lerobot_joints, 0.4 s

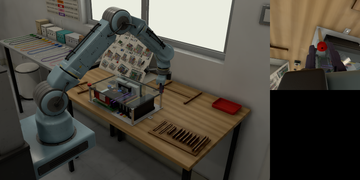R joints 12 44 0 89 -15 55 35, 623 -118 115, 0 0 -100, -88 -48 0, 28. Torso joints 473. Base. Camera -358 -864 742, 64 61 -46, 69 -72 0
{"j1.pos": 12.0, "j2.pos": 44.2, "j3.pos": 0.2, "j4.pos": 88.6, "j5.pos": -14.6, "j6.pos": 54.9, "j7.pos": 35.1, "grip.pos": 38, "t1.pos": 472.9, "forward.pos": 0.0, "left.pos": 0.0, "turn_left.pos": 0.0}

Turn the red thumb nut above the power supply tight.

{"j1.pos": 20.4, "j2.pos": 43.7, "j3.pos": 14.0, "j4.pos": 91.1, "j5.pos": -27.4, "j6.pos": 54.5, "j7.pos": -8.3, "grip.pos": 38, "t1.pos": 472.5, "forward.pos": 0.0, "left.pos": 0.0, "turn_left.pos": 0.0}
